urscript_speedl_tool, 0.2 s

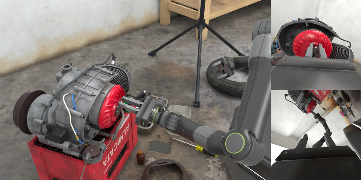R 391 802 1279, -63 -23 -74, 38 74 -56, 58. L -73 672 874, -90 -19 39, 42 -17 89, 19. Camera 1117, -2 58 82, 100 4 0

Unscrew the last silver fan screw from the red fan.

speedl(in_tool([0.000, 0.000, 0.000, 0.00, 0.00, 0.00]), a=5) # right
rq_move(120) # right
speedl(in_tool([-0.007, 0.017, 0.000, -0.01, 0.00, 2.09]), a=5) # left
rq_move(190) # left
